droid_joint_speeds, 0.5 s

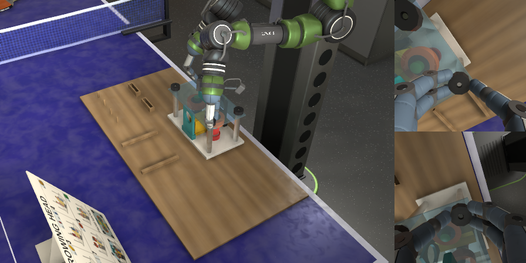R joints -55 -13 110 -37 -83 -109, 316 3 145, -1 1 -100, -96 26 1, 21, tips 0 -20 145, 12 18 146, -12 18 146. L joints -14 -13 109 -35 -79 -115, 414 203 145, -1 -1 -100, 64 76 -2, 21, tips 0 20 144, 12 -18 146, -12 -18 145. Torso joints 759. Base. Camera 948 938 901, -42 -62 -66, -84 54 2

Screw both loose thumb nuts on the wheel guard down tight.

[0.02, 0.16, -0.15, 0.01, -0.58, 0.70, 0.81, 0.000, -0.033, 0.011, 0.000, 0.023, 0.006, 0.000, 0.025, 0.007, 0.19, -0.09, 0.07, 0.63, 0.44, -1.15, 0.80, 0.000, 0.038, 0.014, 0.000, -0.031, 0.009, 0.000, -0.030, 0.009, 0.000, 0.000, 0.000, 0.000]
